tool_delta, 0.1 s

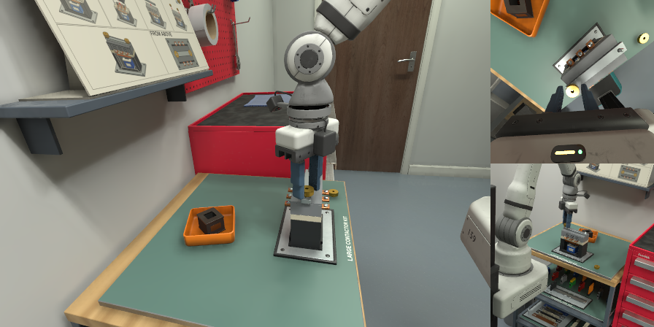R 97 243 425, 0 100 0, 79 0 62, 34. Base. Camera 1199, -3 40 92, 100 7 0

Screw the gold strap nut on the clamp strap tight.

R500500500500500474479
